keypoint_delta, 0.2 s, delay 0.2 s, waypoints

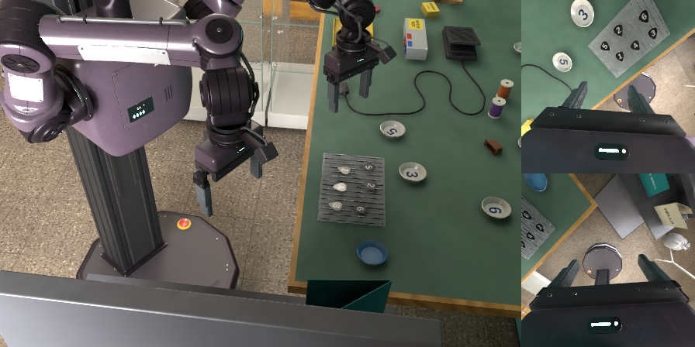R -53 727 682, 0 100 0, -68 0 -74, 110. L 183 774 988, 3 100 -5, -81 0 -58, 76. Base. Camera 935, 0 71 70, 100 1 0

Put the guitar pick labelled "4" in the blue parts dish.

R500499500501501500501501500 L492523463530498513480497442 B500501500
